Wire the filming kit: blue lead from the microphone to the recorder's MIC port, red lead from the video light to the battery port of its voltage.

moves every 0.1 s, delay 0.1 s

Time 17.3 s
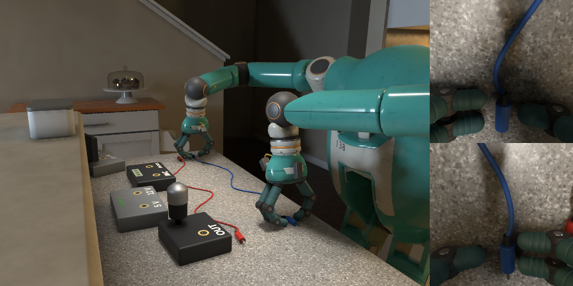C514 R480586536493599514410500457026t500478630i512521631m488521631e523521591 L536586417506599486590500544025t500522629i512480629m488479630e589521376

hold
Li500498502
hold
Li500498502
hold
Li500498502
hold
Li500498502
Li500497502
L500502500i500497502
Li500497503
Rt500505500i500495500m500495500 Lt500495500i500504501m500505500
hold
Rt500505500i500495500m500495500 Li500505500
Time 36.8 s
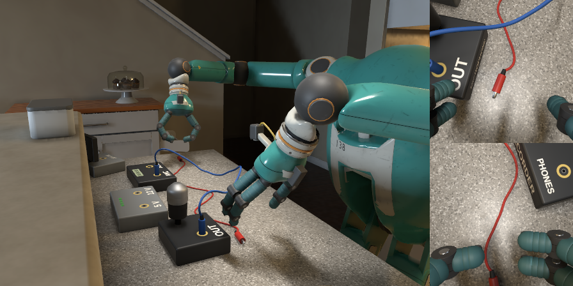C514 R469567513500593464402492480027t500477630i512521631m488521631e521520588 L516567395471588536583505556085t500552646i512450647m488450646e606526364

R501509516524493503500 L501502511482513485500
R501511514524494503500 L501503511482513485500
R500517513521495504500 L500505511482513487500
R500523512516495503500 L500508510483512489500
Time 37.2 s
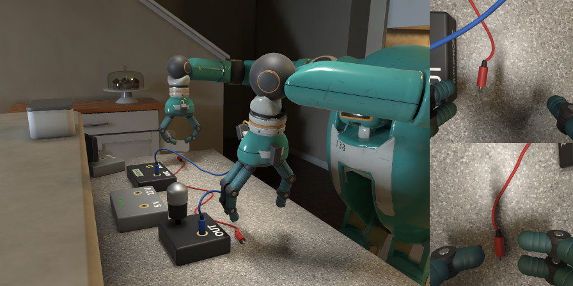C514 R470570521498600499405498469027t500477630i512521631m488521631e516519581 L517568399497599514593498538085t500552646i512450647m488450646e591518374

R501523508509497502500 L500511508489508493500
R501520504 L500514506495503497500
R501512501501500500500 L500511502
R500505500
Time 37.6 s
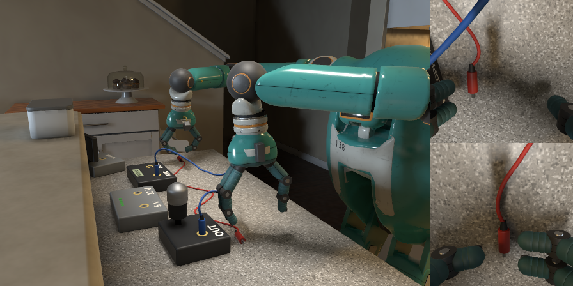C514 R470579526494599514406500465027t500477630i512521631m488521631e515522579 L517572402509600496596493527085t500552646i512450647m488450646e583517381

hold
hold
L500501501
L500502500501499500500
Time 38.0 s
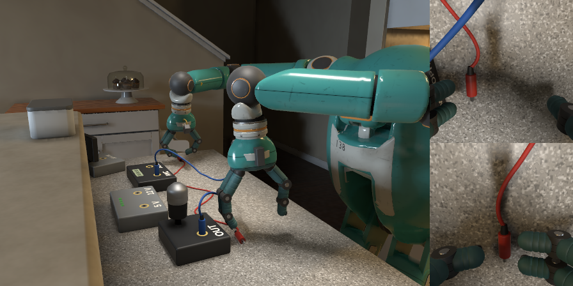C514 R470581526494599515406500465027t500477630i512521631m488521631e515522579 L517573402509600496596493527085t500552646i512450647m488450646e583518381

L500505500501498500500
L500506500
L500506501
L500506501
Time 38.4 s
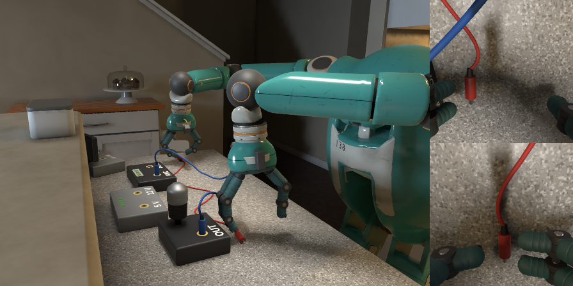C514 R470581525494599515406500465027t500477630i512521631m488521631e515522579 L517575402509600497595493529085t500552646i512450647m488450646e583519381

L500506500
L500506500
L500506500
L500506500
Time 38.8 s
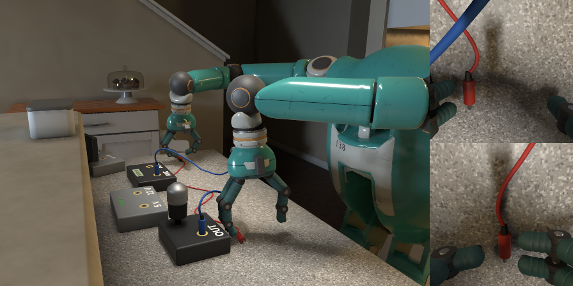C514 R470581525494599515406500465027t500477630i512521631m488521631e515522579 L517578402509600497595493529085t500552646i512450647m488450646e583520381

L500505500
L500500500
Lm500499500
hold
